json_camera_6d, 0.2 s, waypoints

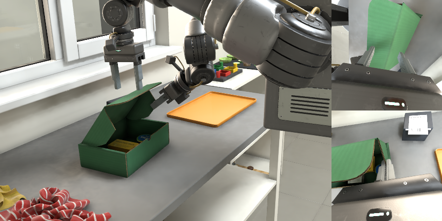R -33 -20 1276, -67 50 55, 43 -35 83, 2. L -110 -74 1150, 10 95 31, -87 -6 48, 66. Base. Camera 547, -4 -94 -34
{"right": {"position": [-0.033, -0.020, 1.276], "rotation": [-0.606, -0.795, -0.018, 0.431, -0.347, 0.833], "gripper": 0.002}, "left": {"position": [-0.110, -0.074, 1.150], "rotation": [-0.477, 0.318, -0.820, -0.873, -0.064, 0.483], "gripper": 0.066}, "base": [0.000, 0.000, 0.000]}

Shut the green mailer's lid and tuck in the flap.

{"right": {"position": [-0.033, -0.019, 1.276], "rotation": [-0.607, -0.795, -0.016, 0.430, -0.345, 0.834], "gripper": 0.000}, "left": {"position": [-0.110, -0.074, 1.150], "rotation": [-0.476, 0.319, -0.820, -0.874, -0.065, 0.482], "gripper": 0.066}, "base": [0.000, 0.000, 0.000]}
